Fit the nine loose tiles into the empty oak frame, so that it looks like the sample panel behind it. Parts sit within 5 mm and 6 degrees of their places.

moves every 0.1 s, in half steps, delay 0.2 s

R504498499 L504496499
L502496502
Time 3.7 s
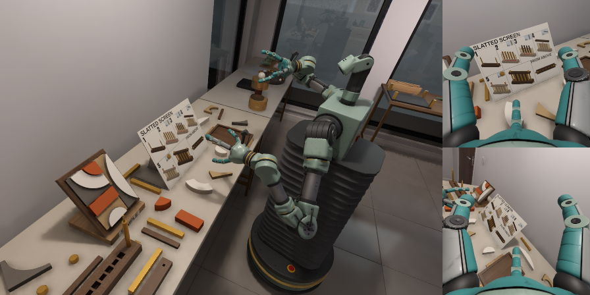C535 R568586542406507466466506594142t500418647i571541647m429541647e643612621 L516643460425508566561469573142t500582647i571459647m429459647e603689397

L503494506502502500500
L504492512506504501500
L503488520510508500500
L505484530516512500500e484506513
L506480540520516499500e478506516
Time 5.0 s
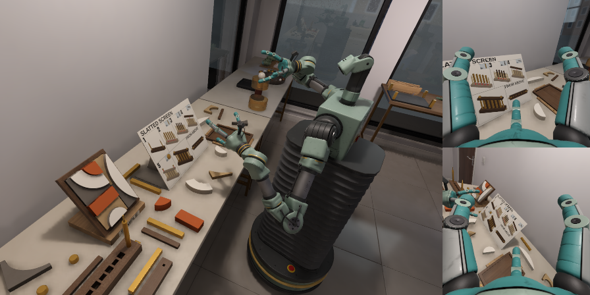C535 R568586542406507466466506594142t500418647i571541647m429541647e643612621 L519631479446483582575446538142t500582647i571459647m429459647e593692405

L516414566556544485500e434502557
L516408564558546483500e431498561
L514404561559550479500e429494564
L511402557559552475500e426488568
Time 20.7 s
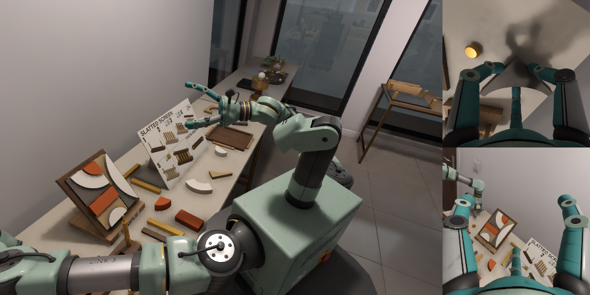C535 R489586413401507492492506600142t500418647i571541647m429541647e583612470 L368688342500600500413500451046t500531646i527484646m473485646e424617300

hold
hold
hold
hold
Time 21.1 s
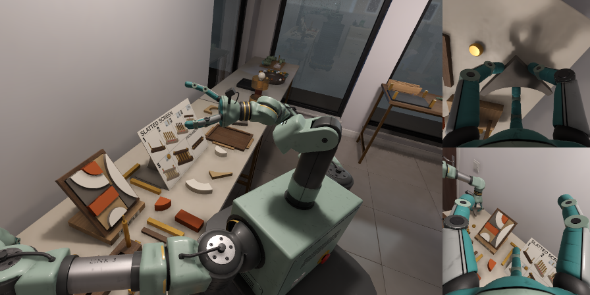C535 R489586413401507492492506600142t500418647i571541647m429541647e583612470 L368686342500600500413500451046t500531646i527484646m473485646e424615299

L504494500
L505494502
hold
hold
hold
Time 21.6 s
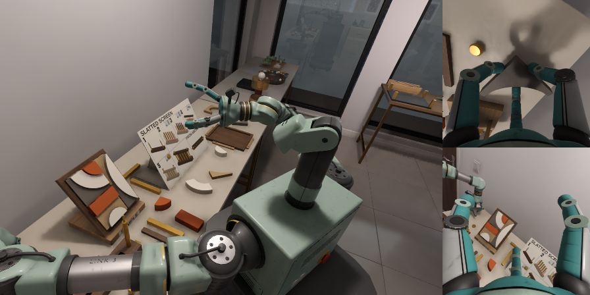C535 R489586413401507492492506600142t500418647i571541647m429541647e583612470 L369686342500600500413500451046t500531646i527484646m473485646e424615299

L520472500500492500500
L540452502500484500500
L575444506500474500500
L604448512500468500500
L622452526500464500500i492502498m507505498
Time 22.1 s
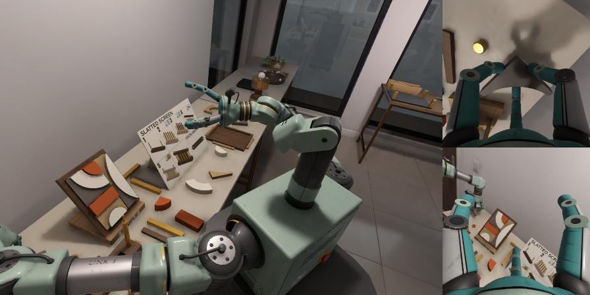C535 R489586413401507492492506600142t500418647i571541647m429541647e583612470 L371683342500600500414500448046t500531646i527484646m473485646e425614297

L626448540500462500500
L621442553500462500500
L618436561501460497500
L614434567501460497500e497454528
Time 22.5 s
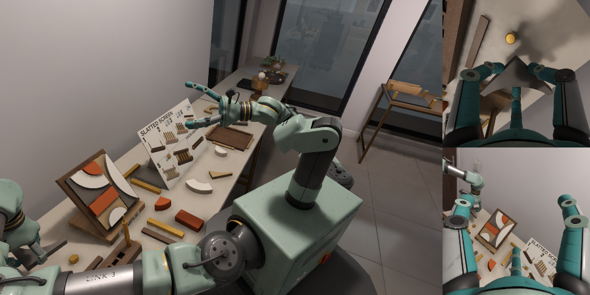C535 R489586413401507492492506600142t500418647i571541647m429541647e583612470 L388675346499600500426499433046t500531646i527484646m473485647e428611287

L609432571501460497500e496446539
L605430573499462498500i494504498m509504497
L601430577499462498500
L597430584500462500500
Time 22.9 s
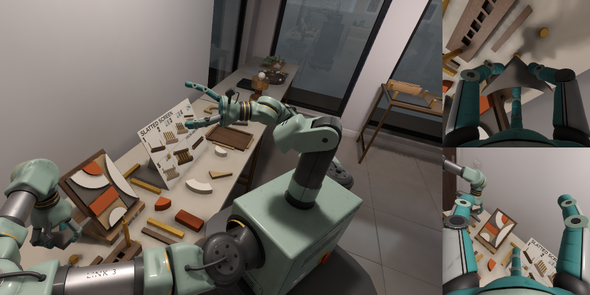C535 R489586413401507492492506600142t500418647i571541647m429541647e583612470 L407665357500600500443500418046t500531646i526484646m472485647e428605289

L590430589500460500500
L581432593500462500500
L573436594502464499500
L559448583502468499500
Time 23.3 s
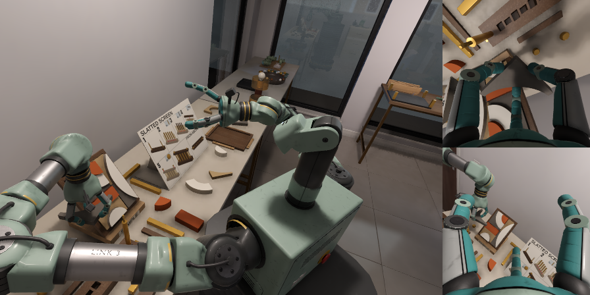C535 R489586413401507492492506600142t500418647i571541647m429541647e583612470 L423654370500600500463500407046t500531646i527484646m473485647e428594300

L544458568502476499500
L528474542500484500500
hold
hold
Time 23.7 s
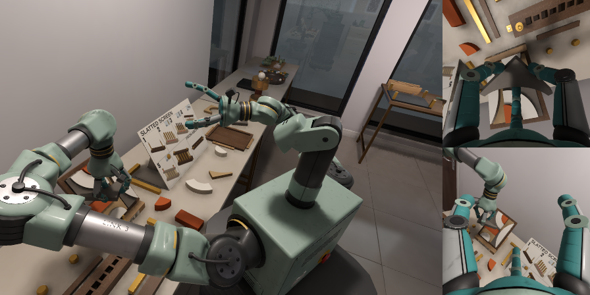C535 R489586414401507492492506600142t500418647i571541647m429541647e583612470 L433645385500600500481500402046t500531646i527484646m473485647e430583314

L502496499502500499500
hold
hold
B501499500
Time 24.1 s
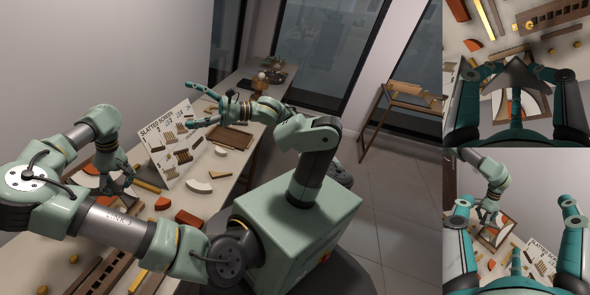C535 R489586413401507492492506600142t500418647i571541647m429541647e583612470 L435644387500600500484500401046t500531646i527484646m473485647e431581317

B502495502
B504488504
B506482506
B509476507
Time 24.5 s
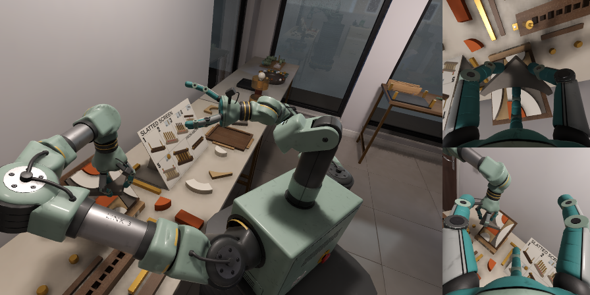C535 R489586413401507491492506600142t500418647i571541647m429541647e583612471 L434644388500600501484501401046t500531646i527484646m473485647e431582317

B511470508
B513464510
B515459512
B517454514
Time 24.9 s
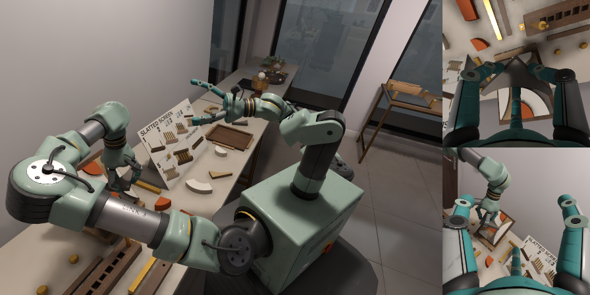C535 R494586421401507490490506599142t500418647i571541647m429541647e587612480 L440644394500600500486500401046t500531646i527484646m473485647e438582324

B519449515
B520445516
B521442517
B523439519
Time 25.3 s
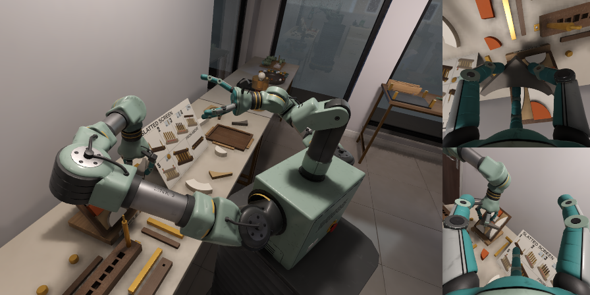C535 R502586435401507486486506599142t500418647i571541647m429541647e592612498 L448644406500600500490501400046t500531646i527484646m473485647e449582336

B524436520
B525433520
B525432520
B526431521
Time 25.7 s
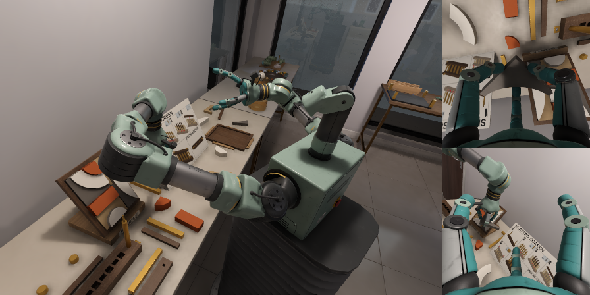C535 R511586455402507480481506598142t500418647i571541647m429541647e598612523 L460644423500600500496500400046t500531646i527484646m473485647e465582353

B527430521
B527429521
B526430520
B525432520
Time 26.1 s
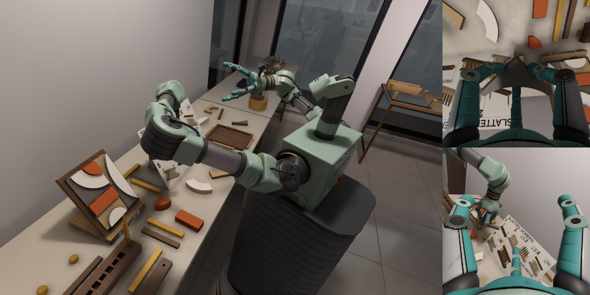C535 R521586478404507474475506597142t500418647i571541647m429541647e603612551 L472644443500600500502500400046t500531646i527484646m473485647e481582373

B525434520
B524435520
B523438519
B522441517
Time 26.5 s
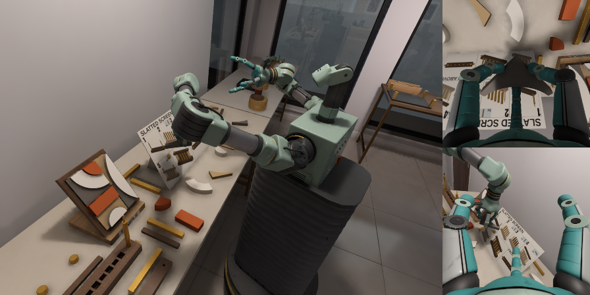C535 R530586502405507468469506595142t500418647i571541647m429541647e607612579 L483644464500600500508500400046t500531646i527484646m473485647e496582394

B521445516
B519449515
B517454514
B515459512
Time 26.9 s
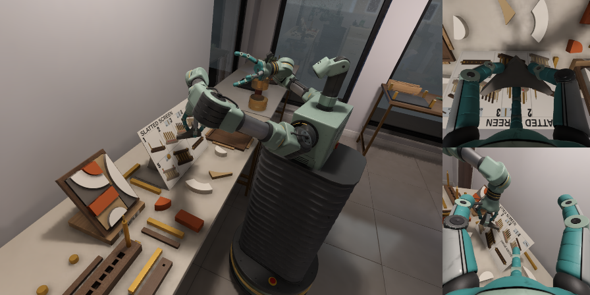C535 R536586523407507463464506593142t500418647i571541647m429541647e609612604 L490644483500600500513500401046t500531646i527484646m473485647e507582414

B513464511
B511469509
Li494502498m509504497 B509475508
B507481506
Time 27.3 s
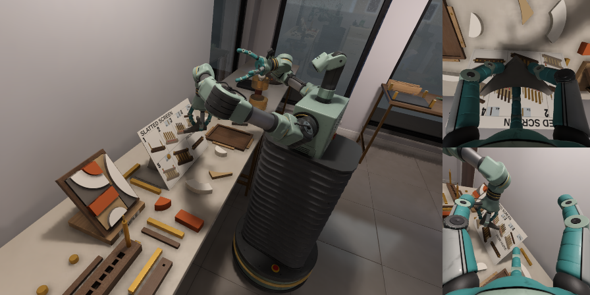C535 R539586538409507460460506592142t500418647i571541647m429541647e609612622 L496644496500600500517500401046t500531646i527484646m473485647e515582427

B505487504
B502493502
hold
hold
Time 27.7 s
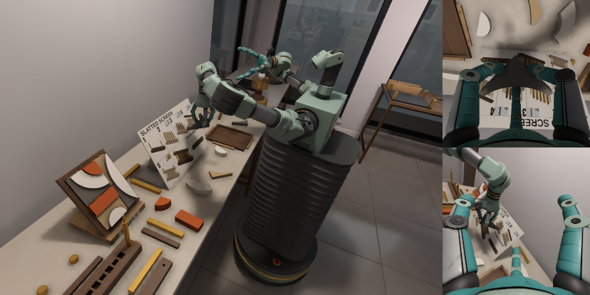C535 R541586546409507458459506591142t500418647i571541647m429541647e609612630 L498644503500600500519500402046t500531646i527484646m473484647e519582434

hold
hold
hold
hold
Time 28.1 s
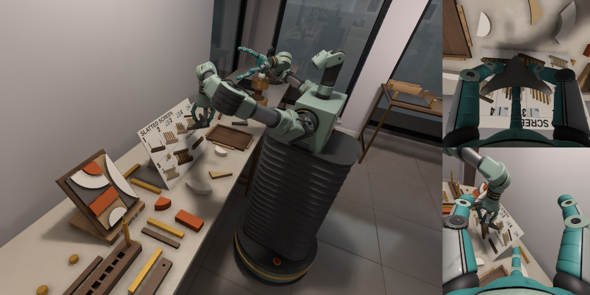C535 R541586545409507458459506591142t500418647i571541647m429541647e609612631 L498644502500600501519501402046t500531646i527484646m473484647e519582434

hold
hold
L506500500500502502500
L524524502502514504500
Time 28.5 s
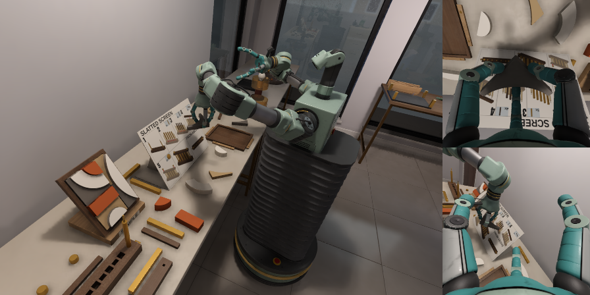C535 R541586546409507458459506591142t500418647i571541647m429541647e609612631 L498644502500600500519500402046t500531646i527484646m473484647e519582435

L547554507505530510500
L569586513507550512500
L586604522507564514500
L595608539509576509500
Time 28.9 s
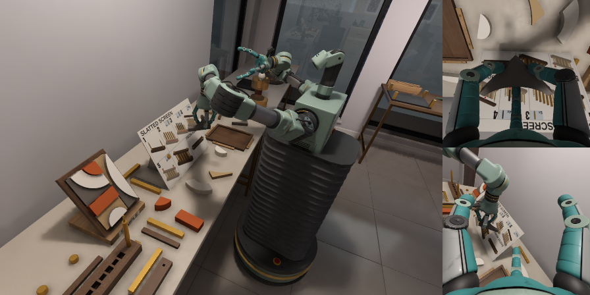C535 R541586545409507458459506591142t500418647i571541647m429541647e609612631 L501647503498600501512502401046t500531646i527484646m473484647e518584433

L597602561508584503500
L589584590510586497500
L579564614508584493500
L562552636507574491500
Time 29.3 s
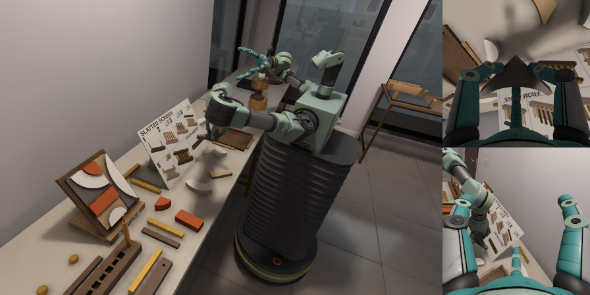C535 R541586545409507458459506591142t500418647i571541647m429541647e609612631 L515665508494600507472505404046t500531646i527484646m473484646e514594435

L547548645503560492500
L533550650499538492500
L523554649494518496500
L516562637488496501500
